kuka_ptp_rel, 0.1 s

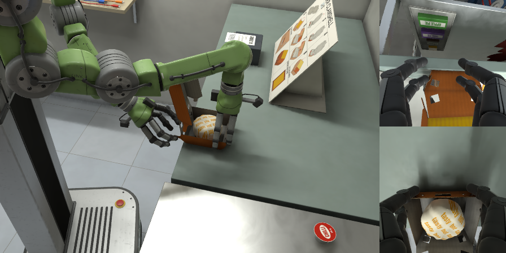R joints -16 1 57 38 140 118 -96, 534 -68 886, 0 0 -100, -31 -95 0, 79, tips 18 -46 143, 18 49 146, -18 75 146, -18 -74 147. L joints -65 -44 49 80 -27 -71 -2, 371 -51 863, 76 -14 -64, 18 98 0, 52, tips 18 34 146, 18 -34 146, -18 -34 146, -18 34 146. Torso joints 784. Base. Camera 342 -836 1616, 8 73 -68, 100 -8 3

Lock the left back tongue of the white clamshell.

R: GRIP(79.7)
L: PTP_REL {A1 1.10, A2 -0.52, A3 0.04, A4 0.45, A5 0.03, A6 0.98, A7 -1.19}
L: GRIP(52.1)
